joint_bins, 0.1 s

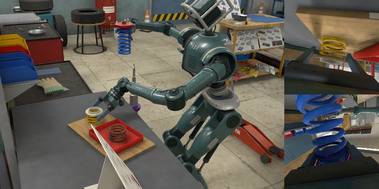R joints 88 85 -77 96 -7 61 103, 458 -298 1160, 31 95 -2, -95 31 -1, 85. L joints 69 30 -79 84 20 -74 80, 669 198 872, 76 26 -59, -32 95 0, 100. Torso joints 331. Base. Camera 680 1502 1602, -17 -88 -43, -98 18 2

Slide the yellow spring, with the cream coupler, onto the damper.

128 128 128 128 128 128 128 165 127 128 128 127 126 129 129 231 128 128 128 128
